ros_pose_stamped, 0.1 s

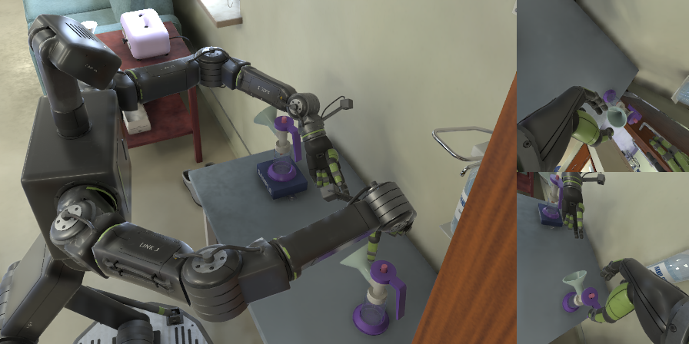R 595 -271 293, 0 -2 -100, 58 81 -2, 68, tips 15 5 125, 24 88 125, 6 88 125, -10 40 66, -21 39 60. L 588 -58 235, 3 -100 -8, -30 -9 95, 34, tips 15 -22 125, 23 -71 125, 6 -71 125, -10 -40 66, -21 -39 60. Base. Camera 242 -893 1095, 13 73 -68, 98 -17 0
right_pose: {position: {x: 0.5946, y: -0.2706, z: 0.2929}, orientation: {x: 0.305, y: 0.952, z: -0.011, w: 0.004}}
right_gripper: {position: 0.0682}
right_thumb: {thumb_x: 0.0153, thumb_y: 0.0052, thumb_z: 0.1245}
right_index: {index_x: 0.0236, index_y: 0.0884, index_z: 0.1253}
right_middle: {middle_x: 0.0060, middle_y: 0.0884, middle_z: 0.1252}
right_ring: {ring_x: -0.0097, ring_y: 0.0403, ring_z: 0.0659}
right_little: {little_x: -0.0214, little_y: 0.0395, little_z: 0.0596}
left_pose: {position: {x: 0.5883, y: -0.0583, z: 0.2354}, orientation: {x: 0.728, y: -0.102, z: 0.117, w: 0.668}}
left_gripper: {position: 0.0341}
left_thumb: {thumb_x: 0.0145, thumb_y: -0.0222, thumb_z: 0.1245}
left_index: {index_x: 0.0233, index_y: -0.0714, index_z: 0.1251}
left_middle: {middle_x: 0.0061, middle_y: -0.0711, middle_z: 0.1254}
left_ring: {ring_x: -0.0096, ring_y: -0.0402, ring_z: 0.0656}
left_little: {little_x: -0.0210, little_y: -0.0388, little_z: 0.0596}
base: {forward: 0.0000, left: 0.0000, turn_left: 0.000}

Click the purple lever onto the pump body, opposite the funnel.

finished: true
